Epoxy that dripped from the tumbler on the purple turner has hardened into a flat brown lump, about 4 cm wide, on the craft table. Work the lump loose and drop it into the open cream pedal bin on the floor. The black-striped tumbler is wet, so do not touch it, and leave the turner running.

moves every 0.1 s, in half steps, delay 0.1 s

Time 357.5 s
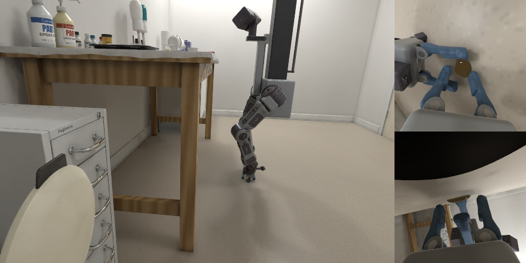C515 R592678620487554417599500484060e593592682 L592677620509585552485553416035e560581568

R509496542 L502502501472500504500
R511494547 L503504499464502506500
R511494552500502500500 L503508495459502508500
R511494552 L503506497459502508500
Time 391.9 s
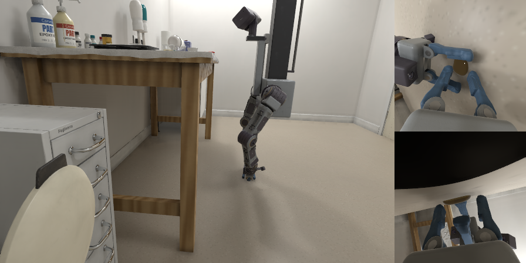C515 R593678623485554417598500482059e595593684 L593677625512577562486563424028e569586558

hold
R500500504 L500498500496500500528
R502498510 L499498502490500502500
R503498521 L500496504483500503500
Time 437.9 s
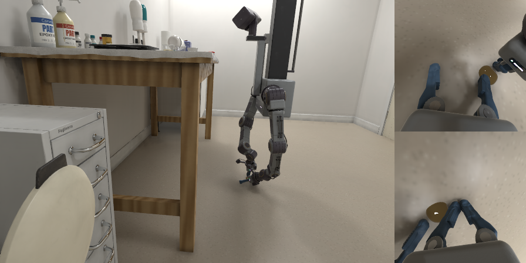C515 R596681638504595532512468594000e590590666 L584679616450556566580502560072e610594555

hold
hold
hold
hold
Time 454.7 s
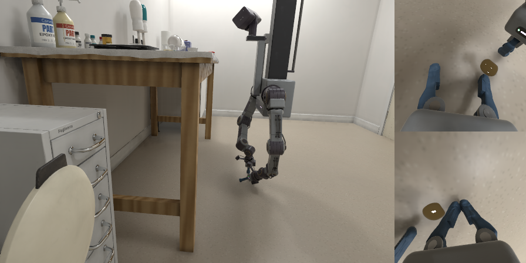C515 R597677644510597523522475594000e588591678 L584676614459560569589511545069e604593547

R506494520480530491540 L503490497480542510500
R506496516478534490540 L503492497480542510500
R505496513476536491540 L503492499480542510500
R503496512474538490538 L503492499480542510500
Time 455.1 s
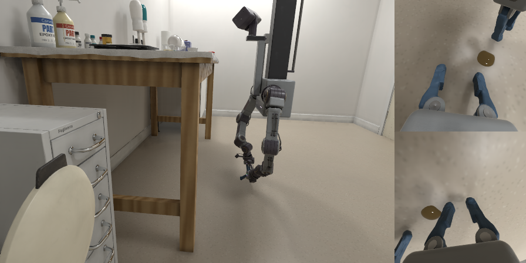C515 R598676647518598509539485591026e588589690 L585675614472566569596521519052e595590540

R502496510472538489500 L502492501479542512500
R502498510472538489500e528484564 L503492499479542512500
R502496510471538491500e534484560 L503492499480542510500
R504496511473538492500 L503492499480542510500e463486494
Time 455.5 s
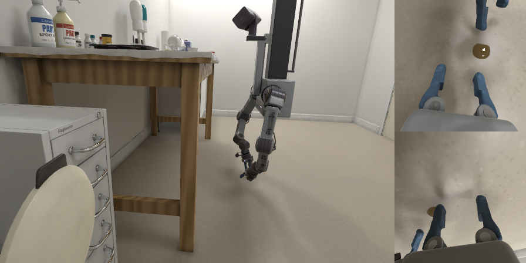C515 R598675649523597488558496582060e591586701 L585673614483573566595529492052e587588538

R504496511474540490500 L503492499480542510500
R505498509472538489500 L502492501480542510500
R501498507472538489500 L504492502478542510500
R500498504471538491500 L505494504477542511500
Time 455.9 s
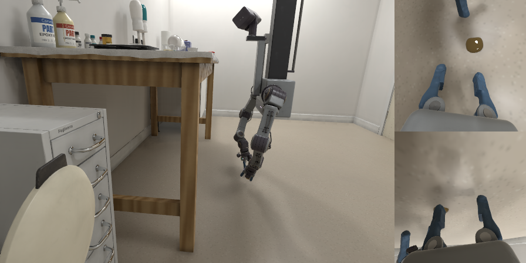C515 R599674650524592468575504566060e597584709 L586672613494580559588532465052e580585537

R498498504473540492500 L507496510477542511500
R500500500474540490500 L511500514480542510500
R501502498474538490500 L514504517480540510500
R500502496474538490500 L515504520480540510500
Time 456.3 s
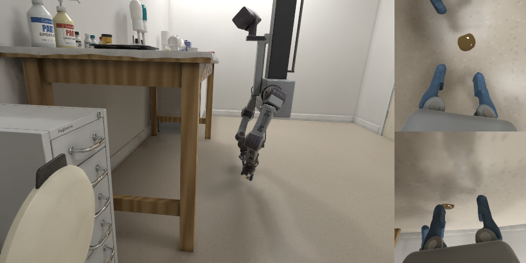C515 R599674651519584449588508546060e602582714 L587671615502587549574532440052e574584541

R500502496473538492500 L514504522477542511500
R498502495473540492500 L513504524477542511500
R498502495474538490500 L514504522477542511500e486506559
R498502495474538490500 L514504522480542510500e492508560
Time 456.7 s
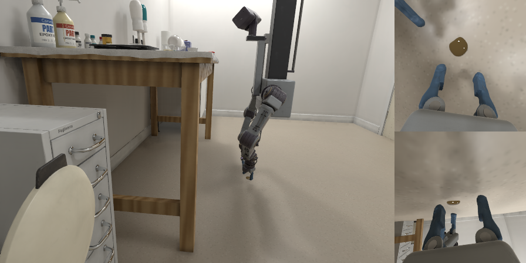C515 R598674650510573433597508523060e606582715 L590672619506593536554528421052e569585550

R498502495474538490500 L515504520480540510500
R498502490476536491500 L514504522478540510500
R496502489477532492500 L512504521477540511500
R497504488481528493500 L511504523477542511500
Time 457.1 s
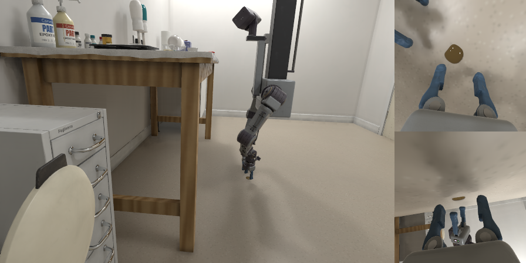C515 R598675648498562422600504501060e611584713 L592673622507597523531520407052e568586560

R495504487486522496500 L512506521477542511500
R498504486490516498500 L509510518480540510500
R499502488 L509516515480538510500
R501502494496504498500 L504518511482534509500
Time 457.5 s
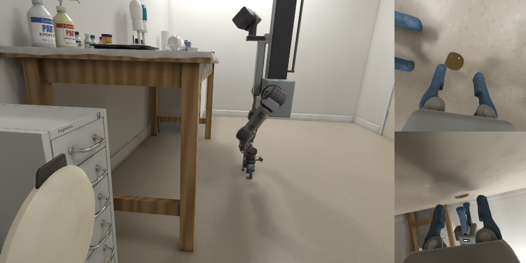C515 R597675646490555417599501488060e614586710 L594674626504599509506509401052e569586573

L503520508483530508500
L500516504489522506500
R498500499 L499512502491514505500
hold
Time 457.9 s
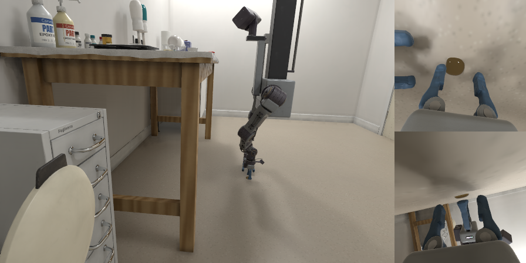C515 R597676646489554417599500487060e614587709 L595678627500600500489500401052e573586583

L500502500497504501500
hold
hold
hold
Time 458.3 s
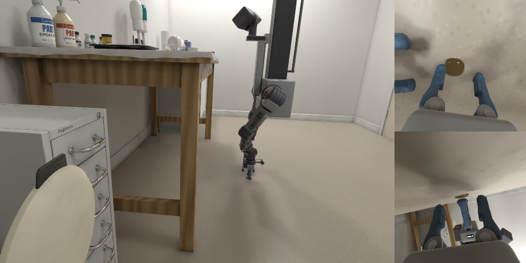C515 R597676646489554417599500487060e614587709 L594678627500600498486498401052e574586585

hold
hold
R499500497
hold
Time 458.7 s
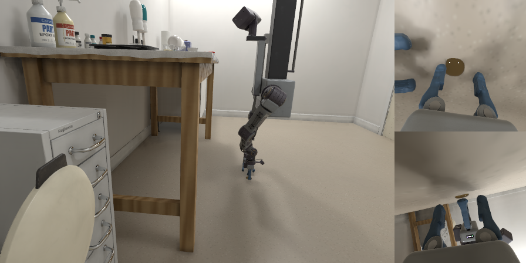C515 R597676646489554417599500487060e614587709 L594678627500600498486498401052e574586585

hold
hold
hold
hold
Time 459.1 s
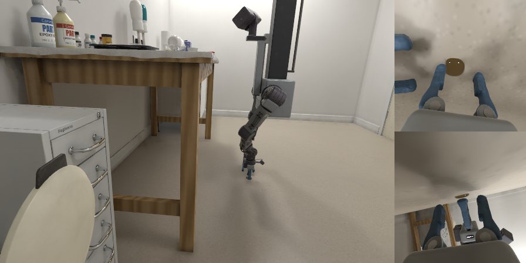C515 R597676645489554417599500487060e614587709 L594678627500600498486498401052e574586585

Le504504491
Le511512481
L503500499e518518471
Le521520468
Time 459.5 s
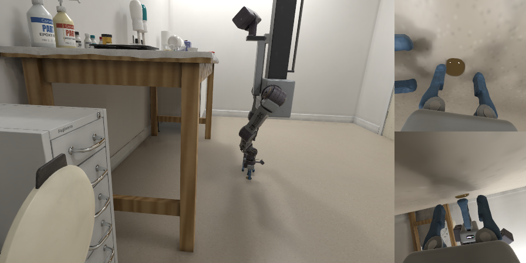C515 R597676646489554417599500487060e614587708 L594678627500600498487498401052e575587584

L499504497495500502500e526516481
L498508495488500501500e528510502
L497510488484500501500
L499508484486500502500
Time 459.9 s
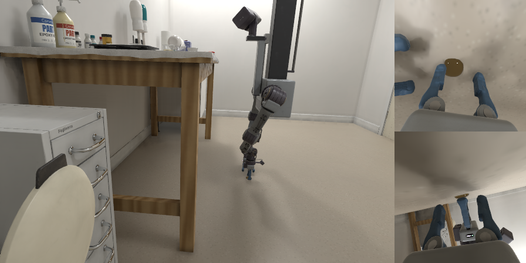C515 R597676645489554417599500487060e614587709 L594679626499600494486494401052e579589581

L498506479489500504500
L497508477
L498508475
L497508477496500500500
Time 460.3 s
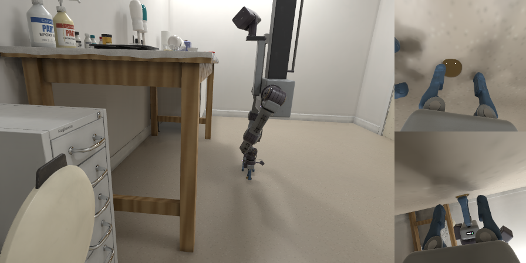C515 R597676647489555417599500487060e614587709 L594679626498600490487490401053e581590582

hold
hold
hold
hold
